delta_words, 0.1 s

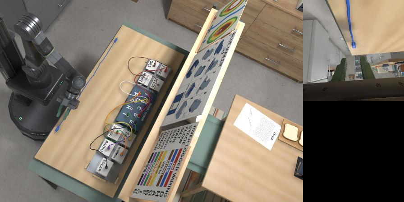R -256 1584 578, -36 58 -73, 90 0 -44, 30. Base. Camera 1667, 14 90 40, 99 -16 0

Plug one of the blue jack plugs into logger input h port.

R left 2 down 4 near 5 tipaway 0 close 4 B500500500
